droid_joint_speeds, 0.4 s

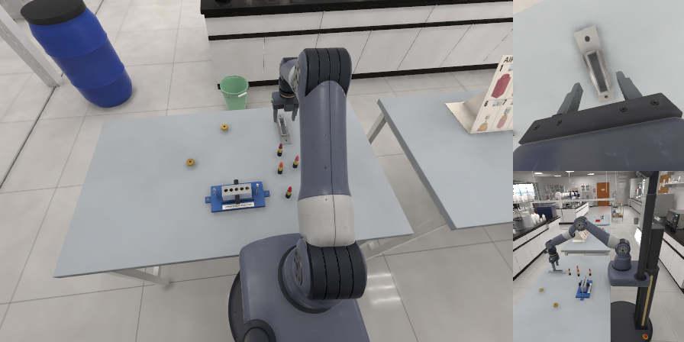R joints 5 64 52 0 64 -5, 662 -51 65, 0 0 -100, 0 -100 0, 66. Torso joints 575. Base. Head -7 58. Camera 10 145 735, 52 -6 -85, -12 -99 0

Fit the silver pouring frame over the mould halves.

[0.00, 0.02, 0.00, 0.00, -0.02, 0.00, 0.40, 0.000, 0.000, 0.000, 0.000, 0.00, 0.00]
